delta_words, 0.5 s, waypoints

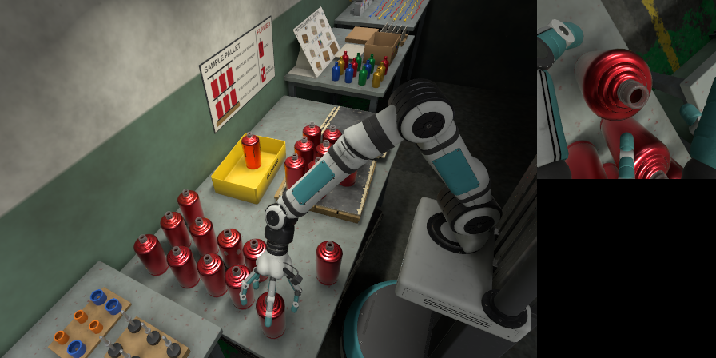R -64 871 434, -19 86 -48, -93 0 37, 128, tips 0 -72 147, 113 -37 129, 42 58 147, -42 59 147, -113 -36 129. Base. Camera 1040, -5 69 73, 100 8 0

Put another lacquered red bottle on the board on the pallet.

R down 40 tipaway 0 close 34t500513500i499500501m487482500r512483500l500500500 B500500500
